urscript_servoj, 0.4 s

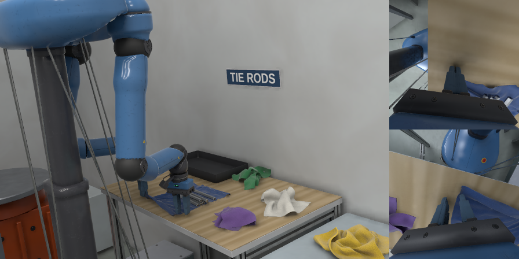R joints -29 -21 108 0 -87 4, 272 -109 878, 0 0 -100, -42 91 0, 28. L joints -14 -25 111 0 -86 -77, 268 168 882, 0 0 -100, 100 -2 0, 2. Torso joints 845. Base. Camera -632 -1452 1544, 58 78 -22, 79 -61 -9
servoj([-0.5108, -0.3670, 1.8794, -0.0042, -1.5144, 0.0750]) # right
rq_move(178) # right
servoj([-0.2526, -0.4410, 1.9379, -0.0019, -1.4925, -1.3367]) # left
rq_move(249) # left
set_torso([0.845])
set_base([0.000, 0.000, 0.0000])

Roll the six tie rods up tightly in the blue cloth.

servoj([-0.5047, -0.3690, 1.9066, -0.0052, -1.5398, 0.0329]) # right
servoj([-0.2532, -0.4404, 1.9368, -0.0024, -1.4925, -1.3362]) # left
rq_move(245) # left
